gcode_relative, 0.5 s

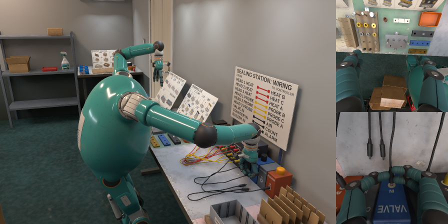R 526 -401 41, 5 0 -100, -2 100 0, 4, tips 0 -13 130, 12 7 131, -12 9 131. L 300 360 337, 0 0 -100, 0 -100 0, 126, tips 0 75 145, 12 -74 147, -12 -74 147. Base. Camera -164 -1268 733, 29 89 -34, 95 -31 1

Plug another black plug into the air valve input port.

T1 G91 G1 X12.1 Y-0.5 Z2.5 A0.0 B-0.8 C0.0 S0.0
T1 M100 (thumb) 0.0 1.1 -1.1
T1 M100 (index) 0.0 -1.0 0.0
T1 M100 (middle) 0.0 -1.9 -1.0
